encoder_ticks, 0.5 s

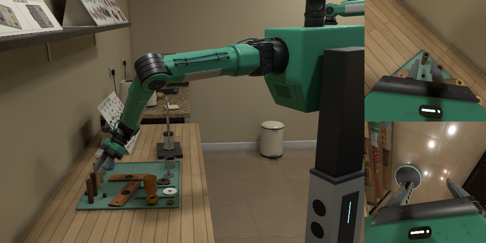R joints 16 115 -4 125 118 -87 30, 374 -444 1349, 0 0 -100, 0 -100 0, 110. L joints 85 90 -128 92 41 -69 130, 332 803 985, -13 69 -71, 98 19 0, 32. Torso joints 839. Camera -974 1066 1555, 86 -42 -29, -44 -90 -3
2234,3360,2004,3468,3387,1058,2385,110,3012,3070,597,3091,2515,1267,3530,32,839

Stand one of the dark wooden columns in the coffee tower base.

2233,3360,2005,3468,3387,1058,2385,110,3000,3059,591,3069,2520,1290,3535,32,839
